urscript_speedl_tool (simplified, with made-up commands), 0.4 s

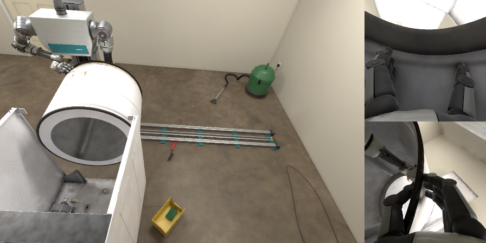R -799 831 1296, 80 -25 -55, -41 -90 -18, 9, tips 0 -22 146, 23 -6 140, 0 5 144, -23 3 144. L -456 827 897, 10 -34 -93, 97 25 2, 126, tips 0 77 145, 23 -74 147, 0 -74 147, -23 -76 145. Base. Camera 1725, 6 72 70, 100 -8 0

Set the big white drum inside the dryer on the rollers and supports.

right: speedl(in_tool([-0.035, 0.005, 0.033, -0.05, -0.11, -0.04]), a=5)
right: rq_move(255)
right: set_thumb([0.000, 0.000, 0.000])
right: set_index([0.000, 0.000, 0.000])
right: set_middle([0.000, 0.000, 0.000])
right: set_ring([0.000, 0.000, 0.000])
left: speedl(in_tool([0.040, -0.045, 0.081, 0.13, 0.03, -0.05]), a=5)
left: rq_move(0)
left: set_thumb([0.000, -0.003, 0.003])
left: set_index([0.000, 0.000, 0.000])
left: set_middle([0.000, 0.000, 0.000])
left: set_ring([0.000, 0.005, 0.005])
set_base([0.000, 0.000, 0.000])
